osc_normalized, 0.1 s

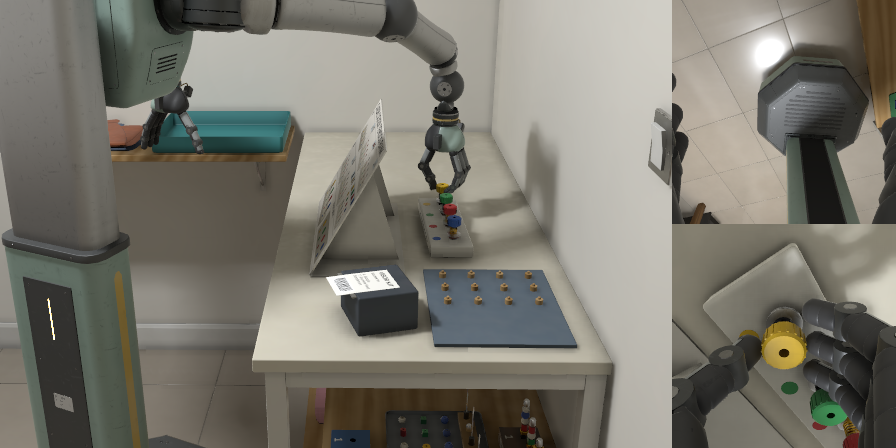R 607 -481 78, 0 0 -100, -2 -100 0, 27, tips 0 -23 145, 23 20 147, 0 22 147, -23 20 146. L 454 171 137, 0 0 -100, 0 -100 0, 126, tips 0 76 145, 23 -74 147, 0 -74 147, -23 -74 147. Base. Camera -1171 -1075 721, 83 41 -37, 44 -90 -1

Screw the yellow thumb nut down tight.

[0.000, 0.000, 0.000, -0.001, 0.000, -0.251, 0.84, 0.000, 0.038, -0.013, 0.000, -0.023, -0.006, 0.000, -0.018, -0.006, 0.000, -0.023, -0.008, 0.000, 0.000, 0.000, 0.000, 0.000, 0.000, -1.00, 0.000, 0.000, 0.000, 0.000, 0.000, 0.000, 0.000, 0.000, 0.000, 0.000, 0.000, 0.000, 0.000, 0.000, 0.000]
